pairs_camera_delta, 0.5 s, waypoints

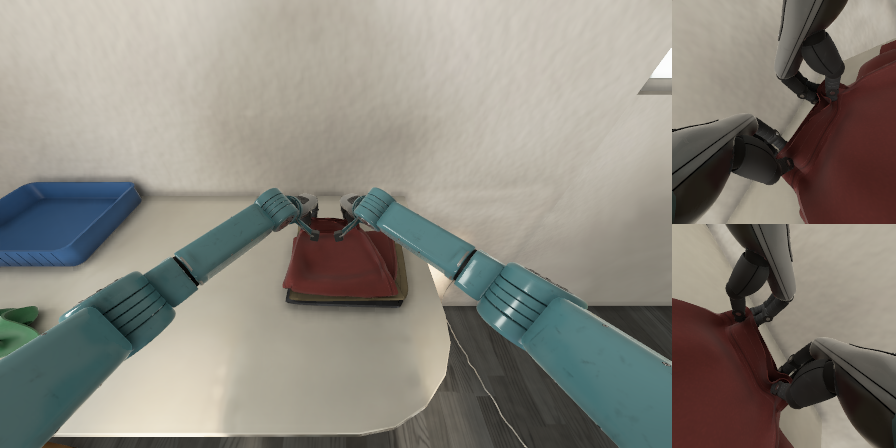R 44 -4 723, 7 53 85, -34 -78 52, 0, tips 19 45 123, 23 59 126, 4 52 124. L -79 -3 723, -4 53 85, -34 79 -51, 0, tips 16 -49 121, 23 -60 126, 3 -58 125. Base. Head 0 42. Camera 559, 0 -74 -67

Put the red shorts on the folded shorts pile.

R: position x=+0 y=+10 z=+19 rotation rx=-1.7 ry=+0.8 rz=+1.5 thumb thumb_x=+2 thumb_y=+32 thumb_z=-18 index index_x=-3 index_y=-28 index_z=-14 middle middle_x=+2 middle_y=-8 middle_z=-5 | L: position x=+0 y=+10 z=+20 rotation rx=-1.8 ry=-0.6 rz=-1.3 grip=+1 thumb thumb_x=+4 thumb_y=-27 thumb_z=-16 index index_x=-4 index_y=+26 index_z=-13 middle middle_x=+2 middle_y=+12 middle_z=-6
